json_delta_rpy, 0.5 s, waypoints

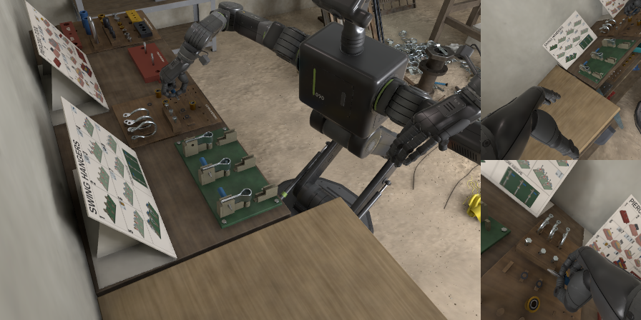R 418 -419 57, 0 1 -100, 96 -28 0, 0, tips 18 37 106, 19 54 108, 7 45 63, -10 42 56, -22 41 51. L 325 365 312, 0 0 -100, -87 49 0, 96, tips 15 12 123, 21 -106 124, 4 -106 125, -13 -107 122, -28 -104 102. Base. Camera 999 546 861, -48 -52 -71, -75 67 2

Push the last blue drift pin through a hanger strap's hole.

{"right": {"position": {"x": 57.6, "y": 109.5, "z": 20.0}, "rotation": {"roll": -0.7, "pitch": 0.2, "yaw": 0.8}, "thumb": {"thumb_x": 2.9, "thumb_y": 16.2, "thumb_z": -11.0}, "index": {"index_x": 3.8, "index_y": -17.0, "index_z": -12.5}, "middle": {"middle_x": 0.0, "middle_y": 0.5, "middle_z": 0.0}, "ring": {"ring_x": 0.5, "ring_y": -1.3, "ring_z": 1.0}, "little": {"little_x": 0.6, "little_y": -0.6, "little_z": 0.4}}, "left": {"position": {"x": 0.8, "y": 0.8, "z": -0.7}, "rotation": {"roll": -0.1, "pitch": 0.0, "yaw": 0.0}}}
